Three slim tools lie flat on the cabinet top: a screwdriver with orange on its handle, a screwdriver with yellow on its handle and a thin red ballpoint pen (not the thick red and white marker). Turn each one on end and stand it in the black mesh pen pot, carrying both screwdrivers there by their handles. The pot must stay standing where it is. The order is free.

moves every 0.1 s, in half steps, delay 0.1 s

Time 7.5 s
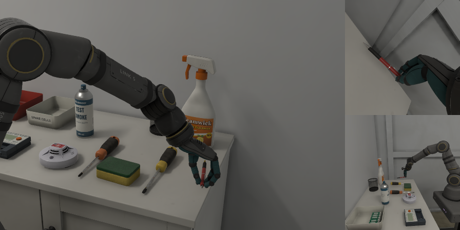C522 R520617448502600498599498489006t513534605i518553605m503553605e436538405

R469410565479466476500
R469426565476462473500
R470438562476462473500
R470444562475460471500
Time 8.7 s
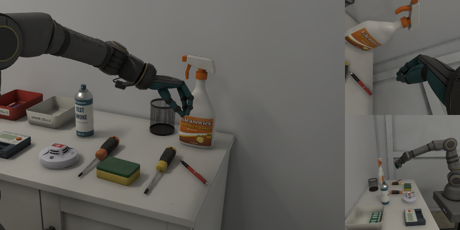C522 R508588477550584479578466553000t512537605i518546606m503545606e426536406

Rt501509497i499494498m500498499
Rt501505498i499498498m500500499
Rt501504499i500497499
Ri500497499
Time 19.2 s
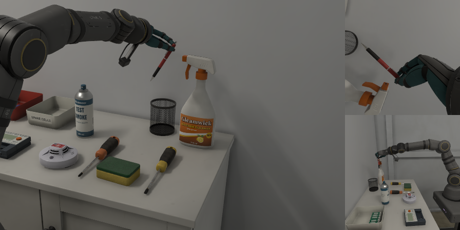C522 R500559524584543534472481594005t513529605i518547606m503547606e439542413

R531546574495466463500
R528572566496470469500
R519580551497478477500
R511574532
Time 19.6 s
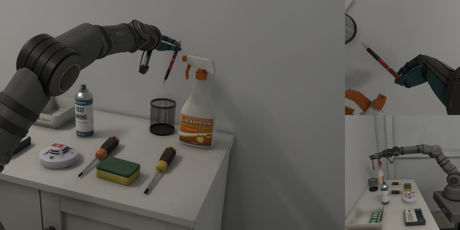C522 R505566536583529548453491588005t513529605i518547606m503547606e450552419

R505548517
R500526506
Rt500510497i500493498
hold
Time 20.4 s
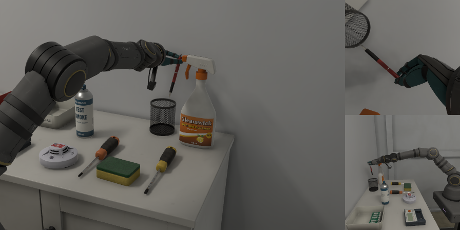C522 R506574539582526551449493586005t512529605i518547606m503547606e448553422

R489560494498498494500
R484582494497498493500
R484594492
R484602492
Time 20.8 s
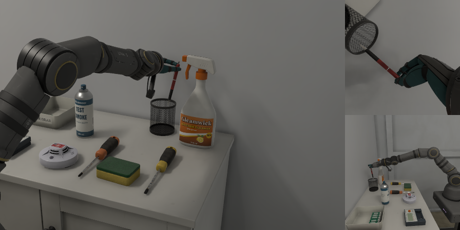C522 R504583538582524552448496585005t512529605i518546606m503547606e442551426

R487596490
R488584492
R491564493500502500500
R491544495
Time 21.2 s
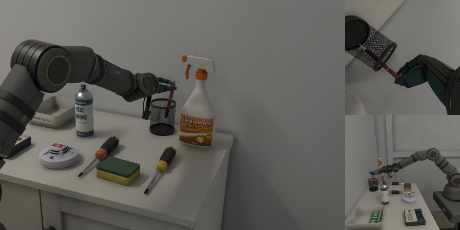C522 R502597537583523551448497585005t512529605i518546606m503547606e439553430

R495528498
hold
hold
hold
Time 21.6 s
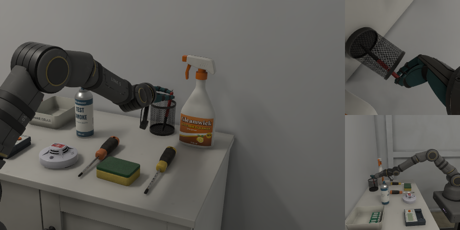C522 R501602537583523551449496586005t512529605i518546606m503547606e439554431

Rt500508498i499495499m500497499
Rt500503499i500498499m500499499
Rt500499500i500501500m500501500
hold
Rt501499500i500502500m500502500
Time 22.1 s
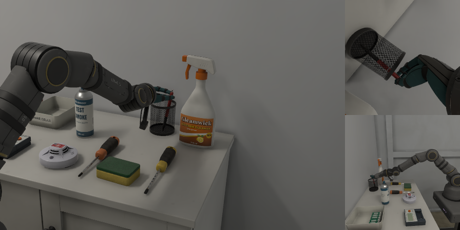C522 R501602537583523551449497586008t511527605i518547606m503548606e439554431

Rt501498500i500503500m500503500
Rt501495500i500507500m500506500
Rt500492500i500511500m500510500
Rt500494499i500508499
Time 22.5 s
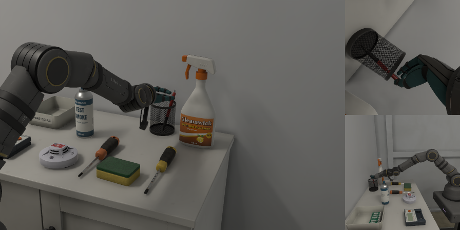C522 R501602537583523551449497586015t512524605i518552606m503552606e439554431

hold
Rm501501500
Rt501500500
hold
hold
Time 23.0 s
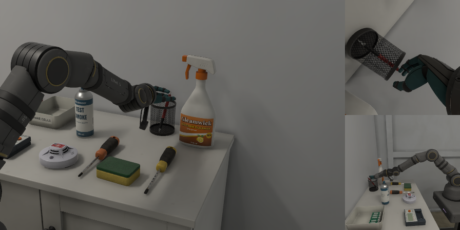C522 R501602537583523551449497586026t513520605i518558605m504559606e439554431

R489494489503502501500
R476490480504506505500
R467486468510514509500
R466484460515522515500t500497500i500503501m500503500
R471484458520528522500t500492500i500508501m500508500
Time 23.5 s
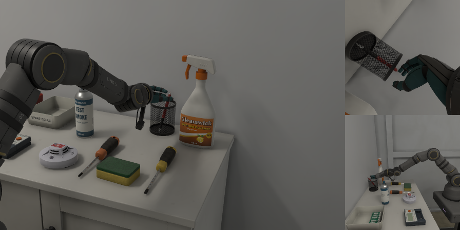C522 R497601534584524548452493587026t513520605i518559605m504559606e434550429

R478484457522534528500t500488500i500512500m500512500
R483486459525536529500
R486488462525538529500
R491490463525540529500t500498500
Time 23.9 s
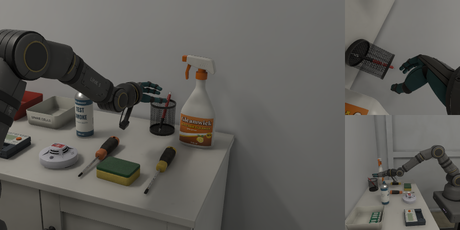C522 R494598527588531537469476592048t513509605i518570605m504570606e428546427

R494490464525540529500
R494490466526540530500
R496492465526540530500
R498492464526538530500
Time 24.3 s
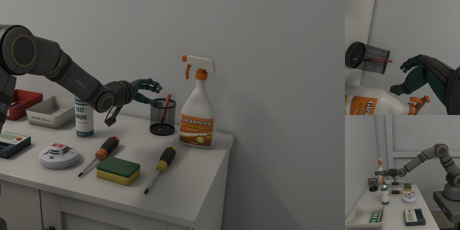C522 R492597521588540524493461592050t513508605i518571605m504571606e424544426

R498494464525538529500
R500494463525538529500
R502496462525540529500
R504496462526540530500
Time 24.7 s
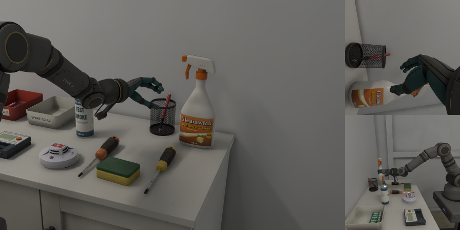C522 R492597515585551513518450585050t513508605i518571605m504571606e421543424

R504496462526540530500
R504498464526538530500
R504500464527538528500
R506500463527538528500
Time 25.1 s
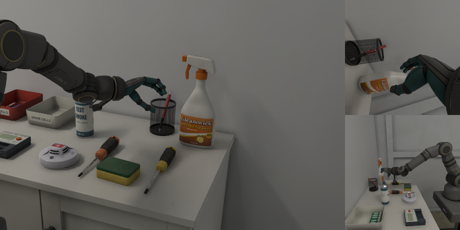C522 R492597509577563504542443571050t513508605i518571605m504571606e421542423

R506500463525538529500
R508500462526540530500
R508504462526538530500
R508506462526538530500
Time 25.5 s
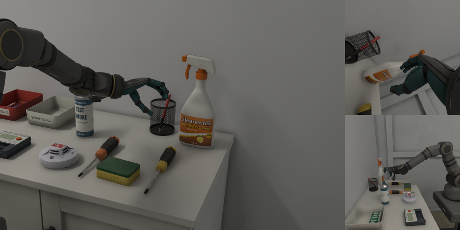C522 R493597503567574499564443552050t513508605i518571605m504571606e421541422

R508506462526538530500
R508506462526538530500
R510508461525540529500
R511510463525540529500
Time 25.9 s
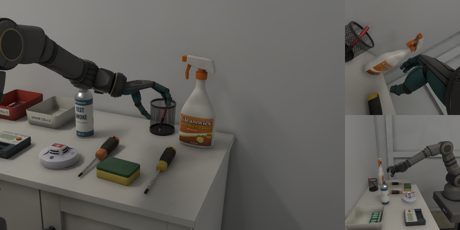C522 R493598497554584498581449529050t513508605i518571605m504571606e421541421

R511512463525538529500
R511514465526538530500
R511514463526538530500
R511518465526538530500
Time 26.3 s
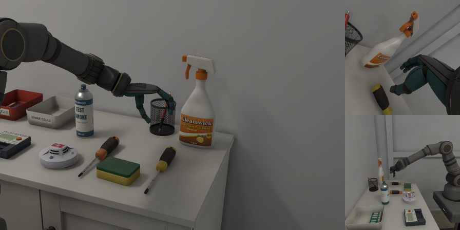C522 R494601492540591500591460505050t513508605i518571605m504571606e423541420

R512522462525538529500
R516530461525536529500
R517538463523534525500
R517546469517528521500
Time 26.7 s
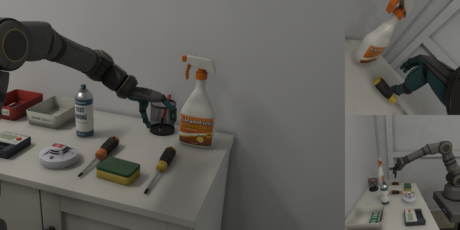C522 R496604486526596506595475482050t513508605i518571605m504571606e425540419

R515548479512520514500
R511536489
hold
R502508499
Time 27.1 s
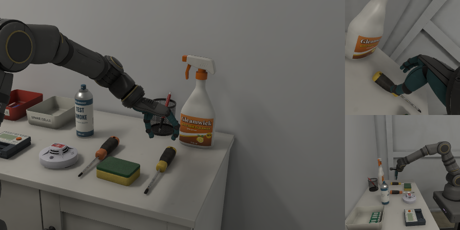C522 R498611483520597511594484471050t513508605i518571605m504571606e426541420

hold
hold
hold
R503510501
R505524502
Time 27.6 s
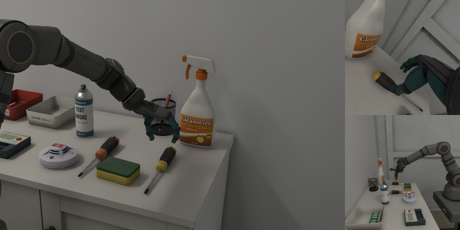C522 R498612483520597511594484470050t513508605i518571605m504571606e427541420

R510544504
R514560507
R515566509
R514564507
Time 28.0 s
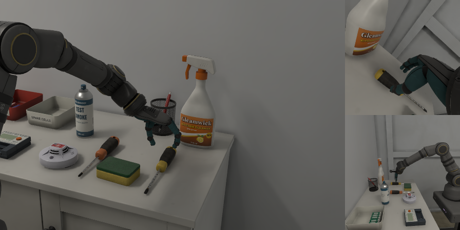C522 R499618484520597511594484470050t513508605i518571605m504571606e428544424

R511554506
R510542504
hold
hold
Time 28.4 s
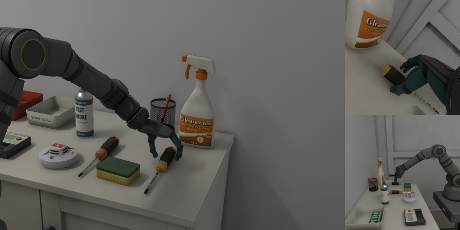C522 R501626485520597511594484470050t513508605i518571605m504571606e430547427

hold
R500502500
hold
hold
Rt500503500i500497500m500497500
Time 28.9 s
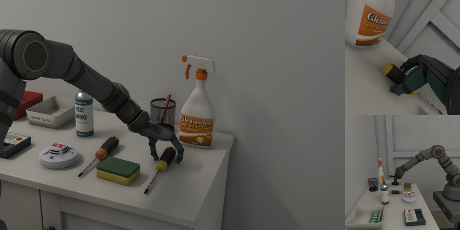C522 R501628485520597511594484470050t513508605i518571605m504571606e430547428

Rt500505500i500495500m500495500
Ri500495500m500495500
Rt500504500i500495500m500495500
Rt500504500i500495500m500494500
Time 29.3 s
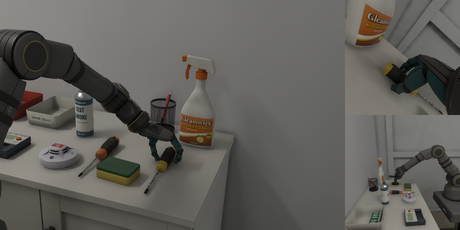C522 R501628485520597511594484470041t513513605i518566605m504566606e430547428

Rt500504500i500495500m500494500
Rt500504500i500495500m500494500
Rt500504500i500495500m500494500
Rt500505500i500495500m500494500
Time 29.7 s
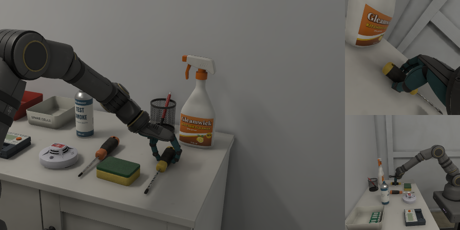C522 R501628485520597511594484470031t513516605i518560605m504559606e430547428

Rt500502500i500499500m500499500
Rt500506498i499498499m500498498
Rt501511498i499495499m500497498
Rt501513497i499493498m500495498
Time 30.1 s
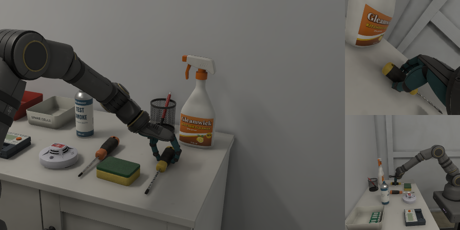C522 R501628485520597511594484470029t513517604i518559605m504559605e430547428

hold
Rt501512497i500492498m500494498
hold
Rt501512498
hold
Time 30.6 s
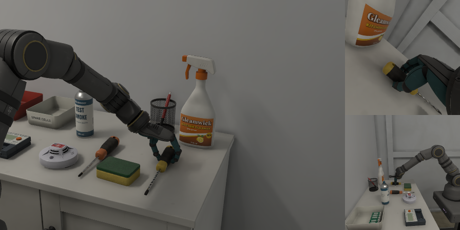C522 R501628485520597511594484470028t513518604i518559605m504558605e430547428

hold
Re508498494
Re523498488
Re537498480
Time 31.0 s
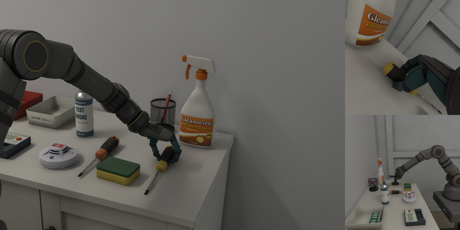C522 R501628485520597511594484470028t513518604i518558605m504558605e431547427

Re548500474
Re553504471
Re554506469
Re557510470
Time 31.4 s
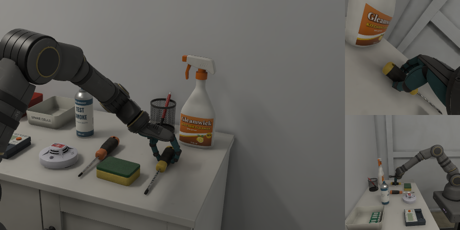C522 R501628485520597511594484470028t513518604i518558605m504558605e438547423

Re559514469
Re560518468
Re562524467
Re566530466
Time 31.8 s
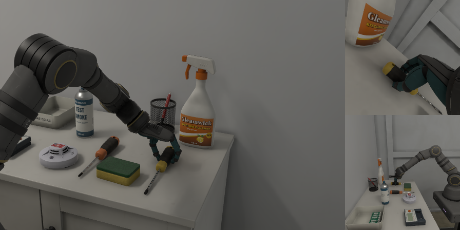C522 R501628485520597511594484471028t513518604i518558605m504558605e447550418

Re568536465
R502486499e552528469
R502470499e529512475
R500442500503498501500
